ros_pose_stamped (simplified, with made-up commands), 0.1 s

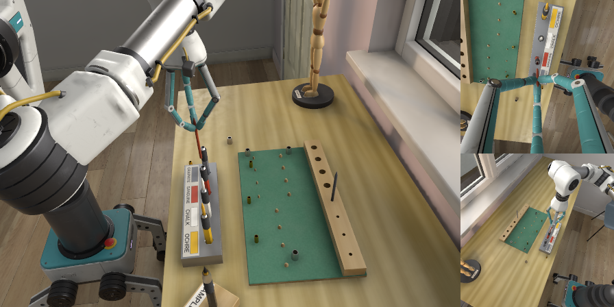R 465 -220 971, 0 0 -100, -92 40 0, 2, tips 0 -6 199, 7 4 199, -6 4 199. Base. Camera 499 -843 1411, 4 76 -65, 99 -12 -8
pose: {position: {x: 0.4650, y: -0.2201, z: 0.9712}, orientation: {x: -0.549, y: 0.836, z: 0.002, w: 0.001}}
gripper: {position: 0.0016}
thumb: {thumb_x: 0.0000, thumb_y: -0.0063, thumb_z: 0.1990}
index: {index_x: 0.0071, index_y: 0.0039, index_z: 0.1989}
middle: {middle_x: -0.0062, middle_y: 0.0036, middle_z: 0.1988}
base: {forward: 0.0000, left: 0.0000, turn_left: 0.000}

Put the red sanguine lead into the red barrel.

pose: {position: {x: 0.4662, y: -0.2293, z: 0.9683}, orientation: {x: -0.549, y: 0.836, z: 0.002, w: 0.001}}
gripper: {position: 0.0000}
thumb: {thumb_x: 0.0000, thumb_y: -0.0002, thumb_z: 0.1964}
index: {index_x: -0.0020, index_y: -0.0012, index_z: 0.1951}
middle: {middle_x: 0.0019, middle_y: -0.0008, middle_z: 0.1953}
